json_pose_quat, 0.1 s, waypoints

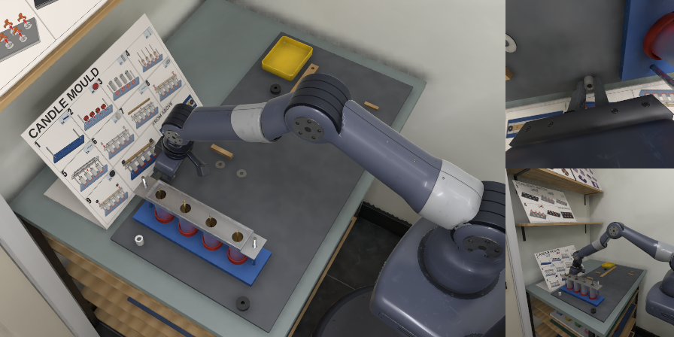R 716 166 27, 25 6 -97, -24 97 0, 17. Base. Camera 102 642 1166, 34 -44 -83, -79 -62 1
{"arm": {"position": [0.716, 0.166, 0.027], "rotation": [0.129, -0.117, 0.985, 0.016], "gripper": 0.017}, "base": [0.000, 0.000, 0.000]}

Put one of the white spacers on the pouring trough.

{"arm": {"position": [0.716, 0.166, 0.034], "rotation": [0.130, -0.117, 0.984, 0.017], "gripper": 0.011}, "base": [0.000, -0.001, 0.000]}
